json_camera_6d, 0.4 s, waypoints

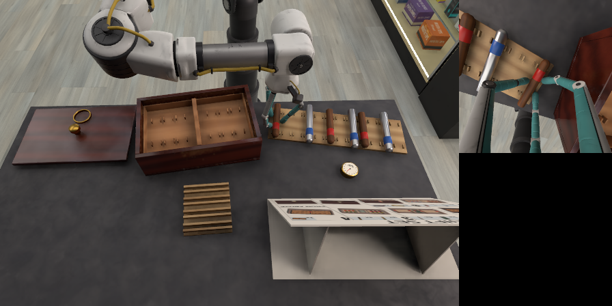R 137 -102 838, 2 53 85, -99 -13 10, 32, tips 0 -23 199, 19 11 199, -20 12 199. Base. Camera 1541, -2 -53 -85
{"arm": {"position": [0.137, -0.102, 0.838], "rotation": [-0.162, 0.838, -0.521, -0.987, -0.126, 0.104], "gripper": 0.032, "thumb": [0.000, -0.023, 0.199], "index": [0.019, 0.011, 0.199], "middle": [-0.020, 0.012, 0.199]}, "base": [0.000, 0.000, 0.000]}

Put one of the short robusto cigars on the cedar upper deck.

{"arm": {"position": [0.137, -0.101, 0.838], "rotation": [-0.162, 0.838, -0.521, -0.987, -0.126, 0.104], "gripper": 0.023, "thumb": [0.000, -0.017, 0.199], "index": [0.014, 0.009, 0.198], "middle": [-0.014, 0.008, 0.198]}, "base": [0.000, 0.000, 0.000]}
